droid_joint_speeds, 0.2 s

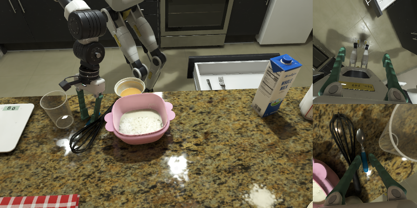R joints 132 62 -124 63 -68 -4 -13, 577 -767 934, 9 -33 -94, -96 -26 0, 25. L joints 169 2 -85 101 -83 51 -165, 354 -23 1292, 0 0 -100, 0 -100 0, 124. Torso joints 446. Camera 1131 -973 1564, -48 49 -73, 73 69 -2

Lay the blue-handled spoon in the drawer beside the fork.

[-0.11, -0.06, -0.01, -0.25, 0.11, 0.11, -0.14, 0.80, 0.00, 0.00, 0.00, -0.01, 0.00, 0.00, 0.00, 0.00, 0.000]
